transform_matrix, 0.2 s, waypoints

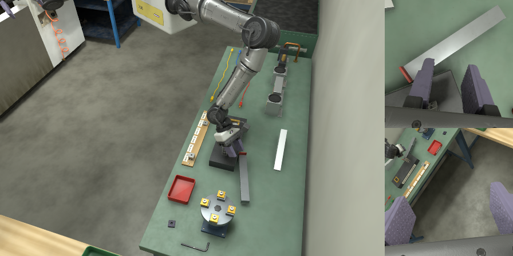R 593 -12 600, 5 79 -61, 94 -24 -25, 94. L 215 684 121, -1 63 -78, 100 1 -1, 36. Base. Camera 849 1121 1026, -47 -51 -72, -73 68 -1
right matrix: 0.346 0.937 0.045 0.593 0.560 -0.245 0.791 -0.012 0.753 -0.249 -0.610 0.600; gripper: 0.094
left matrix: 0.000 1.000 -0.008 0.215 0.777 0.005 0.630 0.684 0.630 -0.006 -0.777 0.121; gripper: 0.036
base: 0.000 0.000 0.000

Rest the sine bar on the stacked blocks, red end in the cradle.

right matrix: 0.346 0.937 0.045 0.593 0.560 -0.245 0.791 -0.012 0.753 -0.248 -0.610 0.600
left matrix: 0.184 0.972 0.149 0.220 0.758 -0.237 0.608 0.705 0.626 0.001 -0.780 0.113; gripper: 0.048
